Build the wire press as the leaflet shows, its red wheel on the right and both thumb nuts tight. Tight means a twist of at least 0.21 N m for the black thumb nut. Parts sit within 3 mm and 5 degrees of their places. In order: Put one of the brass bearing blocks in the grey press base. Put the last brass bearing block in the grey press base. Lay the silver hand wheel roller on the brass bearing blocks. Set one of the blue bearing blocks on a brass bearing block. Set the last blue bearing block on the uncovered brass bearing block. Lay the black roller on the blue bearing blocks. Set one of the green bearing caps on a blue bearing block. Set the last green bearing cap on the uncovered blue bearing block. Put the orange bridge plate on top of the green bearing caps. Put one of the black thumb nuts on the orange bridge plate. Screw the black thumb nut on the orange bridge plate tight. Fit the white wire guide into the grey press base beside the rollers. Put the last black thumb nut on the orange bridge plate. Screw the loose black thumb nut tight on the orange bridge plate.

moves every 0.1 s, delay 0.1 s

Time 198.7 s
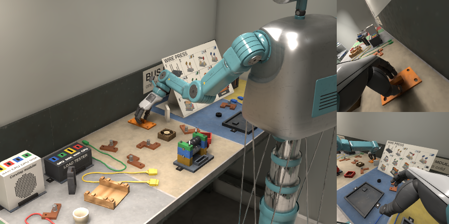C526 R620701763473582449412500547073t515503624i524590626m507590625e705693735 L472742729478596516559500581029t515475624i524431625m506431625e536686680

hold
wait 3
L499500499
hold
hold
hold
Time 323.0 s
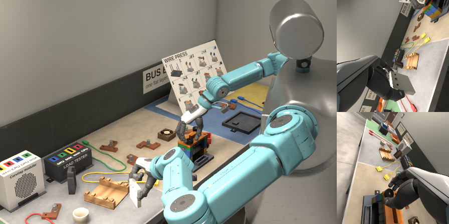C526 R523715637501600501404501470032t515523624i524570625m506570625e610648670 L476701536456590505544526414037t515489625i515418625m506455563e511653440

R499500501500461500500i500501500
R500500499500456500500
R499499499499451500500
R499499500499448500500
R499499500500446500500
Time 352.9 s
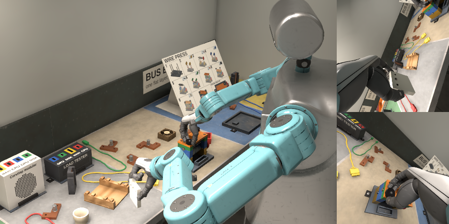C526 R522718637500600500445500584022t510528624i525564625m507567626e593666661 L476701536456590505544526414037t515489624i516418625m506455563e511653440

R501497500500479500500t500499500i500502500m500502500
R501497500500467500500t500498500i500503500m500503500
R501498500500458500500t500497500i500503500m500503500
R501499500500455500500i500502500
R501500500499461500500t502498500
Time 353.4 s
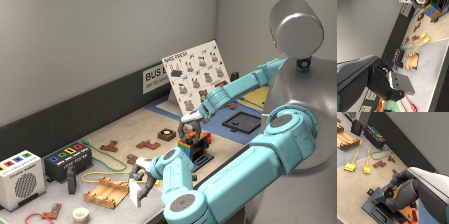C526 R522717637500600501414499551030t510525624i525568625m507570626e602658667 L476701536456590505544526414037t515489624i516418625m506455563e511653440

R500499500499478500500t504499500i499501500m500500499
hold
Rt503500500i499502500
Rm500499500
Rt502501500i500499500
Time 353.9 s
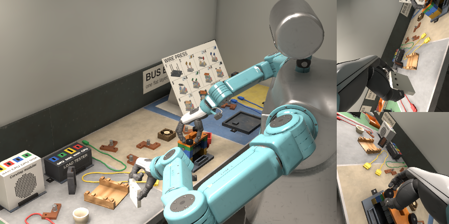C526 R522717637500600500402500518033t514523624i524570625m507571625e607651669 L476701536456590505544526414037t515489624i516418625m506455563e511653440

R500502500t501504500i500496500m500496500
R500504500m500495500
R500504500t500504500i500496500
R500502500500501500500t500503500i500496500m499500500
R500501500500505500500t500498500i500496500 Lt502482498
R500501500500510500500t500502500i499500500m500498500e495503499
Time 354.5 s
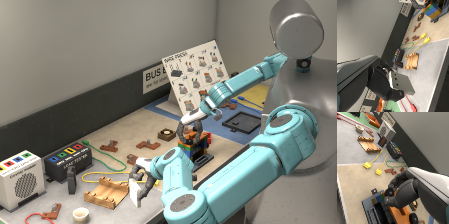C526 R522718637500600500402500518025t515526624i524565625m507567625e607652669 L476701536456590505544526414037t515489624i515418625m506455563e511653440

R500501500500519500500t501509498i499497499m500494499
R500500500500528500500t501512497i499496498m500493498
R500500500500533500500i499495498
R500500500501534500500t503513497i499494498m500493497
R500500501501535500500t506514497m499491497
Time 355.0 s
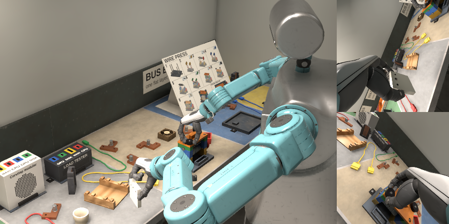C526 R522718636500600500415500553023t512528624i524564625m507567625e602658667 L476701536456590505544526414037t515489624i515418625m506455563e511653440

R500500502500534500500t506516496i499493498m499490496e475521486
R500500501500523500500t507517495m499489496
R500500501501510499500
Rt509517495
R501500501500501500500
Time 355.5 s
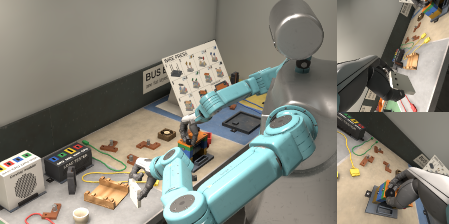C526 R522718637500600500447500585021t510529623i524563624m506566625e592667661 L476701536456590505544526414037t515489624i515418625m506455563e511653440

Rt510517495
hold
Rt507510498i499496499m500494498
Rt501502500i500499500m500499500
Rt500499500i500501500m500501500
Rt500499500i500502500m500501500
Rt501498500i500502500m500502500
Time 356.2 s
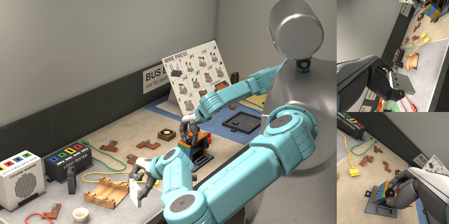C526 R522718637500600500447500585024t509527624i525564625m507568626e592667661 L476701536456590505544526414037t515489624i515418625m506455563e511653440

Ri500502500m500502500
hold
Ri499501500
hold
Rt502499500i499501500
Rt503499500i500501500
hold
Rt502499501i500502501
Rt502499501
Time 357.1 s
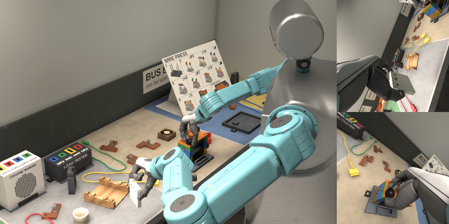C526 R522718637500600500447500585030t513524624i524568625m507570626e592667661 L476701536456590505544526414037t515489624i515418625m506455563e511653440

R500496500
R500491500
R500486500500494500500t501500500
R500483500500485500500
R500486500500469500500
R500493500500454500500
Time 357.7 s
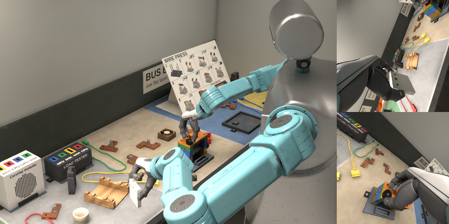C526 R522713637500600500439500580031t515524625i524570626m507570626e594663663 L476701536456590505544526414037t515489624i515418625m506455563e511653440

R501498500500445500500
R501499500500444500500
R500498501499461500500
R499498501499483501500
hold
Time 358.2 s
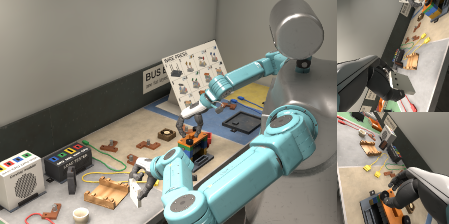C526 R522711637500600501400500509031t515524625i524570626m507570626e608648670 L476701536456590505544526414037t515489624i515418625m506455563e511653440

hold
hold
R499498500 L500497500500501500500
R498494499 L500494500500503500500
R492489498498502500500 L500490500500505500500
R487486498495503500500 L500486500500507500500
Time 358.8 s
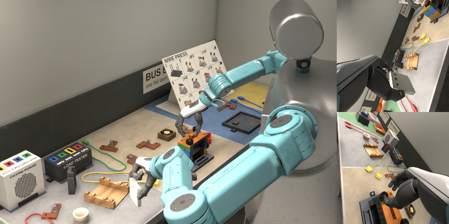C526 R521709637500600500400500506031t515524625i524570626m507570626e609647671 L476700536456590506543526413037t515489624i515418625m506455563e511652440

R487485503492506501500 L499483500500508500500
R493486508489508501500 L499483500500508500500
R505489515486510502500 L499486500500507500500
R517493520485511503500 L499490500500505500500t500482498
R524497521485511504500 L500494500500503500500
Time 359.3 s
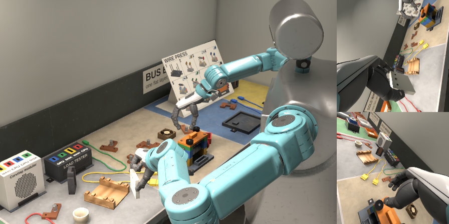C526 R518702639497599484401500517031t515524625i524570626m507570626e610645671 L475692536457590511531526409037t515489624i515418625m506455563e511645437

R526499519484511504500
R525500517484511505500
R523500516485511505500
R521501514486510505500
R518501512487509505500
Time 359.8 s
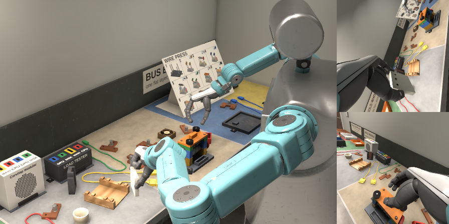C526 R530701647484590460407499536031t515524625i524570626m507570626e626629670 L475691536458590512528526408037t515489624i515418625m506455563e511644436

R514501509490507504500
R510501506494505502500
R505500503497502501500
hold
R500500500500500500500
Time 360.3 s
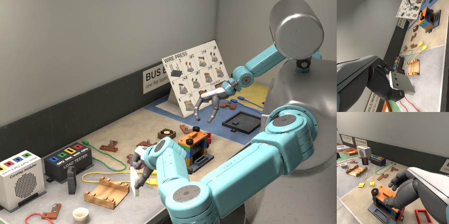C526 R536701651473582449412500547031t515524625i524570626m507570626e630622669 L475691536458590512528526408037t515489624i515418625m506455563e511644436

hold
L500500500
hold
hold
B500498497
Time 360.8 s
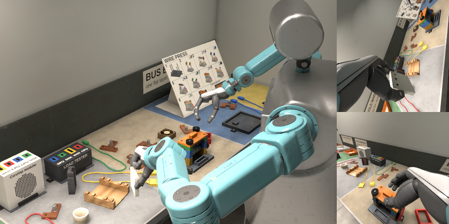C526 R536701651473582449412500547031t515524625i524570626m507570626e630622669 L475691536458590512528526408037t515489624i515418625m506455563e511644436

B500494489
B500488477
B499482465
B499476454
B498471444
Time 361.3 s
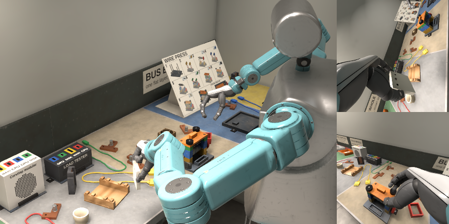C526 R545701659470582451415500552031t515524625i524570626m507570626e640622671 L477691548459590515522526406037t515489624i515418625m506455563e507644446

B498467436
B497464430
L501499500500500501500 B497462426
B497461424
L501500500 B497461424
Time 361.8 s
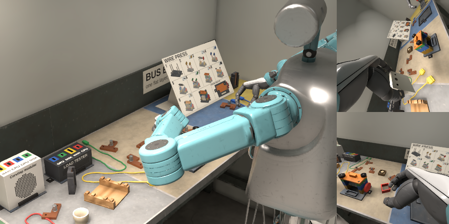C526 R584701685459582460430500572031t515524625i524570626m507570626e679622673 L491691594463590525499526403037t515489624i515418625m506455563e495644488

L500500500 B497462427
B497464431
B497467436
B498471443
B499476453
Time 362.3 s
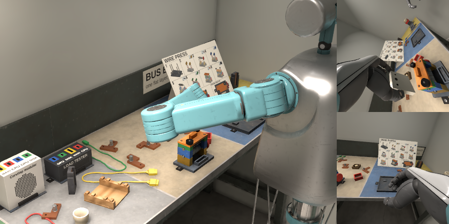C526 R634701701450582472452500588031t515524625i524570626m507570626e722622664 L520691639471589534473526407037t515489624i515418625m506455563e495644535

B499481464
B499487476
B500494488
hold
hold
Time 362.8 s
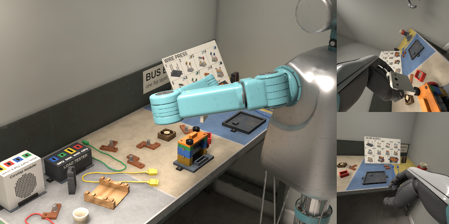C526 R657701703446582479463500593031t515524625i524570626m507570626e740622656 L537691656475589537461526411037t515489624i515418625m506455563e499644556

hold
hold
hold
L504502501500501500500
L508505502500503500500
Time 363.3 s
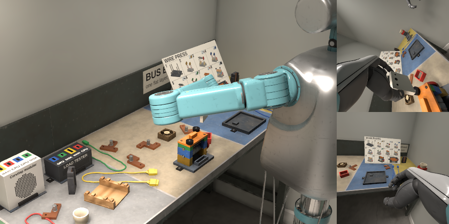C526 R657701703447582479463500593031t515524625i524570626m507570626e739622656 L536691655475589537462526411037t515489624i515418625m506455563e499644556

L516510504499505500500
L522516505499508500500
L525525503499509501500
L523532499499510501500
L515537492499510500500
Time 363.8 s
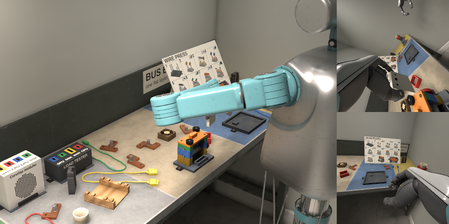C526 R657701703447582479463500593031t515524625i524570626m507570626e740622656 L545698657479590539452525416037t515489624i515418625m506455563e500649561

L505538486499509500500
L495536481500507500500
L489530480500505500500
L488522484
L490513489499502500500
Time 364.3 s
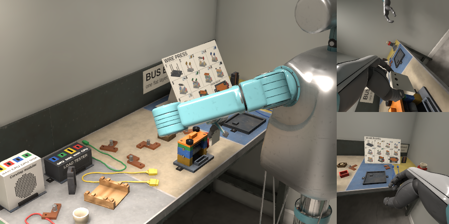C526 R657701703447582479463500593031t515524625i524570626m507570626e740622656 L547716650484590540441524423037t515489624i515418625m506455563e502655556

L494506495
hold
Lt502482498
hold
hold
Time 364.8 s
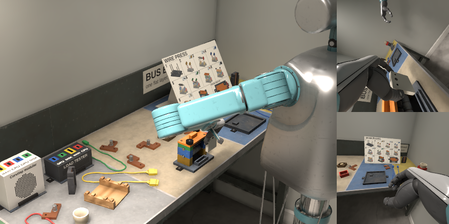C526 R657701703447582479463500593031t515524625i524570626m507570626e740622656 L544720647484590540439523424037t515489624i515418625m506455563e501654553

L499500499
L496501497
L491503495
L487504494
L484506492500499500500
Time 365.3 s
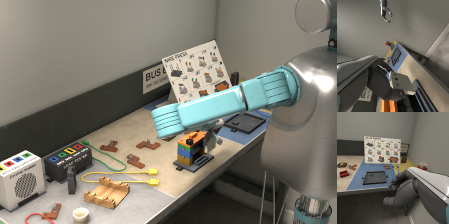C526 R657701703447582479463500593031t515524625i524570626m507570626e740622656 L542720646485590540439523424037t516489624i515418625m506455563e501654552

L484507492
L487508493
L490508495
L495509497
L498509499
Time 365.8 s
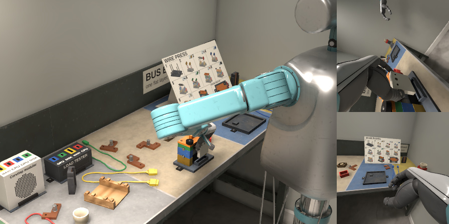C526 R657701703447582479463500593031t515524625i524570626m507570626e740622656 L535724643484590540440523423037t516489624i515418625m506455563e501652548

L500509500
L501509500
L500508500
L500507500
L500505500
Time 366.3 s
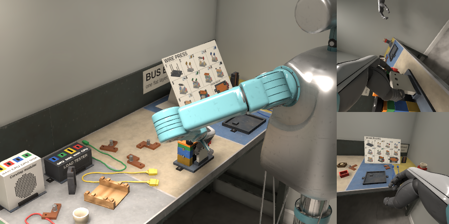C526 R657701703447582479463500593031t515524625i524570626m507570626e740622656 L535729643484590540440523423037t516489624i515418625m506455563e502655548

L501505500
L500505500
hold
hold
L501504499
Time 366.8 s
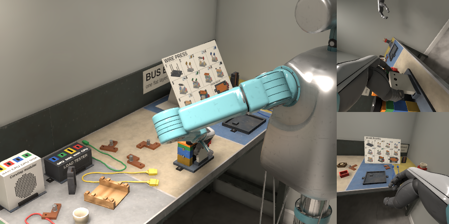C526 R657701703447582479463500593031t515524625i524570626m507570626e740622656 L534729643484590540440523423037t514489624i515418625m506455563e502656548

hold
hold
L501502499
L503498500
L506493502
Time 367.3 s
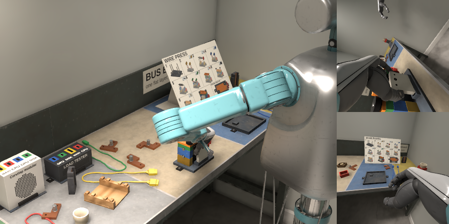C526 R657701703447582479463500593031t515524625i524570626m507570626e740622656 L535729643484590540440523423037t514489624i515418625m506455563e502656548

L509489504
L512486506
L513487506e498495508
L510490505e498496508
L506494503e499498504
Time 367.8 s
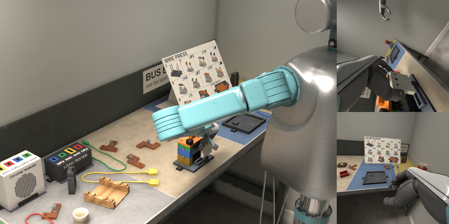C526 R657701703447582479463500593031t515524625i524570626m507570626e740622656 L539724645484590540440523423037t516489624i515418625m506455563e501654550

L503498501
hold
hold
hold
L497501499
L495502498
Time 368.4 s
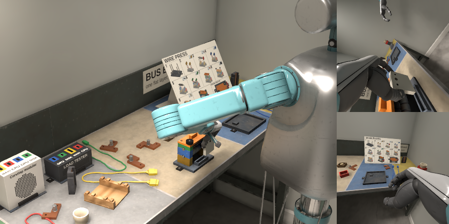C526 R657701703447582479463500593031t515524625i524570626m507570626e740622656 L541723646484590540440523423037t516489624i515418625m506455563e501654552

L490504496500501501500t500482498
L487505494
L487507494500501501500
L490508495
L493510497
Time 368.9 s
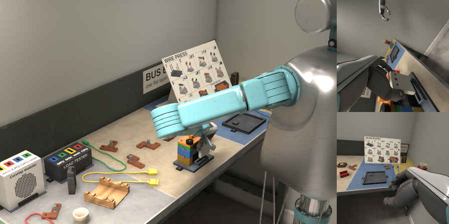C526 R657701703447582479463500593031t515524625i524570626m507570626e740622656 L536725643484590540439523424037t515489624i515418625m506455563e501652549

L497510499
L499509500
L500507500
L500505500500500501500
L500504500
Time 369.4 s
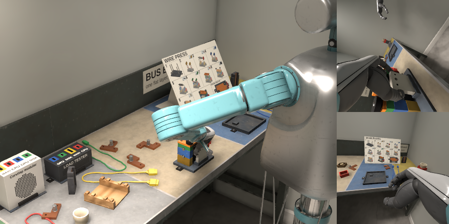C526 R657701703447582479463500593031t515524625i524570626m507570626e740622656 L534729643484590540439522424037t515489624i515418625m506455563e502655549

hold
hold
hold
L501501500
L501502500
L500503500
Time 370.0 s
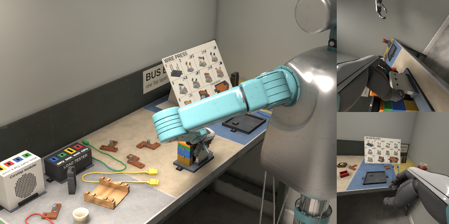C526 R657701703447582479463500593031t515524625i524570626m507570626e740622656 L535731643483590540438522424037t515489624i515418625m506455563e502655549

L500503500
L500503500
L501502500
L500501500
hold
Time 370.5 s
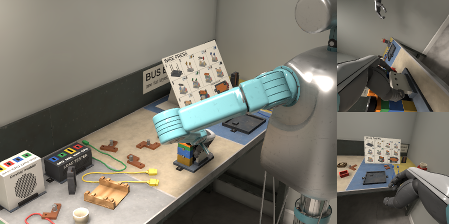C526 R657701703447582479463500593031t515524625i524570626m507570626e740622656 L535732643483590540438522424037t515489624i515418625m506455563e502657549

hold
Lt500491500i500509500
Lt500501500i500501500
Li500499500
Lt500501500i500498500
Lt500501500i500498500
Lt500502500i500497500
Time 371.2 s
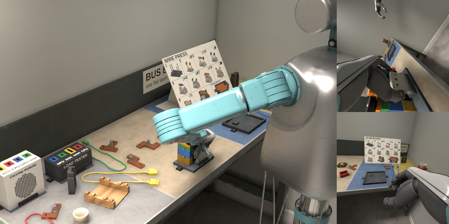C526 R657701703447582479463500593031t515524625i524570626m507570626e740622656 L535732643483590540439522424040t515491624i515416625m506455563e502657549

Lt500506500i500494500m500501504
Lt500505500m500502507
Lm500502507
Lm500500506
L500499500m500499504
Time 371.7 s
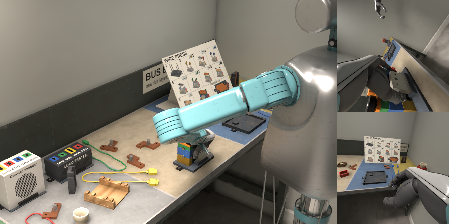C526 R657701703447582479463500593031t515524625i524570626m507570626e740622656 L535732643483590540439522424048t515497624i515410625m506457569e502657549

L500496500m500499503
L500488500
L500478500m500500501
L501467500
L502458501
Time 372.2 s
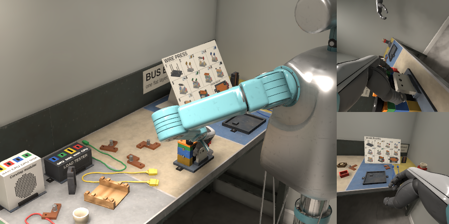C526 R657701703447582479463500593031t515524625i524570626m507570626e740622656 L534727643483590540438522424049t515497624i515410625m506456574e501653549

L505452502
L508451505
L508452505
L504453503500500500500
L494456497
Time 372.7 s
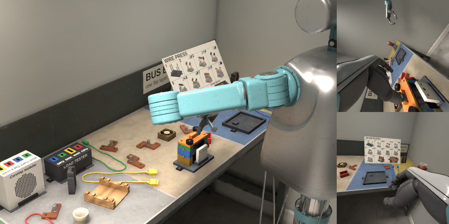C526 R657701703447582479463500593031t515524625i524570626m507570626e740622656 L537703644483590540439522424049t515497624i515410625m506456574e498640548

L483461489
L474467484
L470474481
L472481483
L479488487
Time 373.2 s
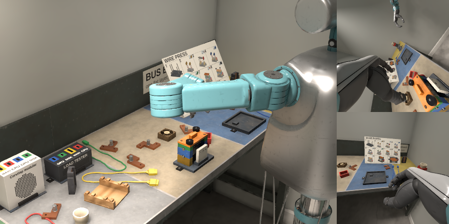C526 R657701703447582479463500593031t515524625i524570626m507570626e740622656 L528684639482590540439522424049t515497624i515410625m506456574e499629536

L487494492
L494498497
hold
hold
hold
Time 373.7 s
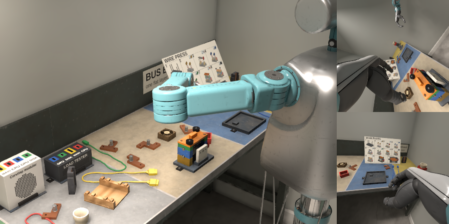C526 R657701703447582479463500593031t515524625i524570626m507570626e740622656 L522681635483590540439522424049t515497624i515410625m506456574e501629529

hold
hold
hold
hold
hold
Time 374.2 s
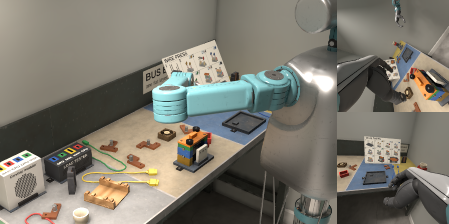C526 R657701703447582479463500593031t515524625i524570626m507570626e740622656 L522681635483590540439522424049t515497624i515410625m506456574e501629529

hold
hold
hold
hold
hold
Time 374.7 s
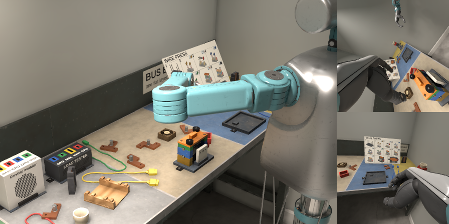C526 R657701703447582479463500593031t515524625i524570626m507570626e740622656 L522681635483590540439522424049t515497624i515410625m506456574e501629529

done
